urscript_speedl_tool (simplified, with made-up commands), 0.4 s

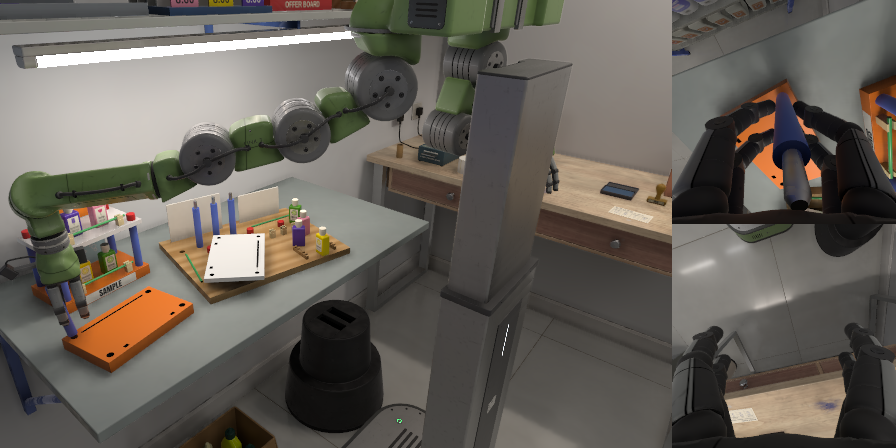R 642 550 1479, 0 100 0, -60 0 80, 126, tips 18 -74 147, 18 74 147, -18 74 147, -18 -74 147. L -511 594 802, 4 100 2, -51 0 86, 17, tips 18 16 147, 18 -17 147, -18 -14 147, -18 13 147. Base. Camera 677, 1 44 90, 100 -2 0

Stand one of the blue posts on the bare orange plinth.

right: speedl(in_tool([0.000, 0.000, 0.000, 0.00, 0.00, 0.00]), a=5)
right: rq_move(0)
right: set_thumb([0.000, 0.000, 0.000])
right: set_index([0.000, 0.000, 0.000])
right: set_middle([0.000, 0.000, 0.000])
right: set_ring([0.000, 0.000, 0.000])
left: speedl(in_tool([0.000, 0.000, 0.000, 0.00, 0.00, 0.00]), a=5)
left: rq_move(255)
left: set_thumb([0.000, -0.039, -0.019])
left: set_index([0.000, 0.054, -0.030])
left: set_middle([0.000, 0.049, -0.026])
left: set_ring([0.000, -0.049, -0.026])
set_base([0.000, 0.000, 0.000])
